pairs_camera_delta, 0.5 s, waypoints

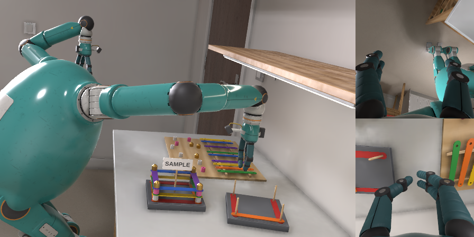R 224 155 1277, -11 96 25, -2 -25 97, 8, tips 0 -13 145, 12 12 146, -12 12 147. L -446 -210 1822, -11 96 24, 57 26 -78, 126, tips 0 75 145, 12 -74 147, -12 -74 147. Base. Camera 537, 11 -96 -25

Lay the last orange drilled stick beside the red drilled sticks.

R: position x=-11 y=-3 z=+162 rotation rx=+0.6 ry=-5.1 rz=-1.0 grip=+1 index index_x=+0 index_y=+0 index_z=+0 middle middle_x=+0 middle_y=+0 middle_z=-1 | L: position x=+0 y=+0 z=+0
